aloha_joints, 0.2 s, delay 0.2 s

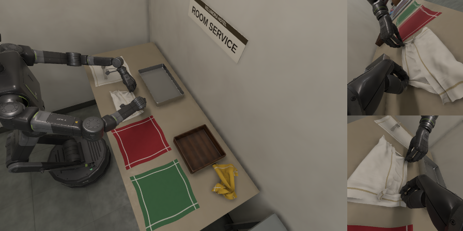R joints 77 31 -91 58 115 -50 -63, 596 -153 838, 7 -1 -100, 26 96 1, 0, tips 18 49 121, 25 58 126, 4 51 123, -13 50 122, -28 52 109. L joints 59 15 -53 57 78 -64 -54, 592 45 834, 7 -4 -100, -23 97 -5, 0, tips 14 -47 121, 20 -57 125, 4 -56 124, -12 -53 121, -28 -55 109. Torso joints 307. Base. Camera 403 -901 1875, 31 47 -82, 89 -45 8
[1.034, 0.270, -0.925, 0.992, 1.368, -1.111, -0.946, 0.00, 0.014, -0.047, 0.121, 0.020, -0.057, 0.125, 0.004, -0.056, 0.124, -0.012, -0.053, 0.121, -0.028, -0.055, 0.109, 1.335, 0.547, -1.583, 1.020, 2.012, -0.879, -1.103, 0.00, 0.018, 0.049, 0.121, 0.025, 0.058, 0.126, 0.004, 0.051, 0.123, -0.013, 0.050, 0.122, -0.028, 0.052, 0.109, 0.307, 0.000, 0.000, 0.000]

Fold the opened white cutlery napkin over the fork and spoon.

[0.995, 0.378, -0.928, 1.279, 1.280, -1.077, -0.799, 0.00, 0.019, -0.069, 0.109, 0.020, -0.040, 0.118, 0.004, -0.049, 0.121, -0.012, -0.052, 0.121, -0.028, -0.054, 0.109, 1.401, 0.688, -1.632, 1.309, 1.905, -0.740, -0.959, 0.00, 0.019, 0.070, 0.110, 0.020, 0.039, 0.118, 0.004, 0.048, 0.122, -0.013, 0.051, 0.122, -0.028, 0.052, 0.109, 0.307, 0.000, 0.000, 0.000]
